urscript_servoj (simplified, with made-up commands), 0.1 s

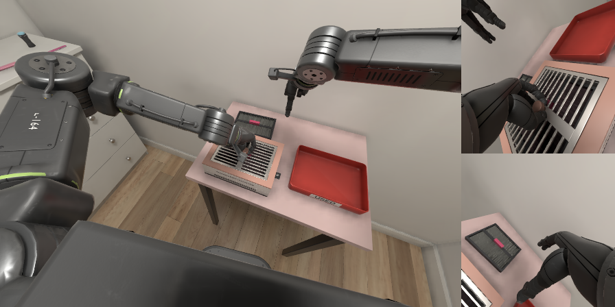R joints 114 28 -110 102 72 -67 80, 565 -61 1007, 0 0 -100, 100 0 0, 81, tips 13 -11 103, 20 89 104, 5 90 105, -9 34 56, -18 33 50. L joints 96 39 -111 126 47 -56 71, 447 44 879, 0 0 -100, -85 53 1, 6, tips 13 -31 102, 25 -49 103, 3 -50 103, -8 -34 52, -17 -33 47. Torso joints 670. Base. Camera 124 17 1329, 56 13 -82, 22 -98 0
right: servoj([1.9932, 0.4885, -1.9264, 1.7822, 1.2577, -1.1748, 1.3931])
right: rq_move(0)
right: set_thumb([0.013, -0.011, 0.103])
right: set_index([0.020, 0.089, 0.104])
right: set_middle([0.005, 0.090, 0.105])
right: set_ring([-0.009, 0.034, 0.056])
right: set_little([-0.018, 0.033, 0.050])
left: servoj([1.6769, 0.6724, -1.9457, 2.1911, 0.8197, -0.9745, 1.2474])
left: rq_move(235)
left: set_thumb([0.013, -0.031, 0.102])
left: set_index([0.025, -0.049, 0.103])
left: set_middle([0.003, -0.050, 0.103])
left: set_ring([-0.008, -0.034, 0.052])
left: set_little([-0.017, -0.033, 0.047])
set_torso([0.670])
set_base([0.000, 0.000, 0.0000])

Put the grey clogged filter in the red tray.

right: servoj([1.9934, 0.4918, -1.9269, 1.7859, 1.2562, -1.1740, 1.3942])
right: set_thumb([0.013, -0.010, 0.103])
right: set_ring([-0.009, 0.034, 0.055])
right: set_little([-0.017, 0.033, 0.050])
left: servoj([1.6928, 0.6704, -1.9357, 2.1932, 0.8383, -0.9814, 1.2418])
left: rq_move(255)
left: set_thumb([0.018, -0.063, 0.083])
left: set_index([0.017, -0.034, 0.097])
left: set_middle([0.004, -0.035, 0.095])
left: set_ring([-0.008, -0.034, 0.050])
left: set_little([-0.017, -0.033, 0.046])
set_base([0.000, 0.000, 0.0001])
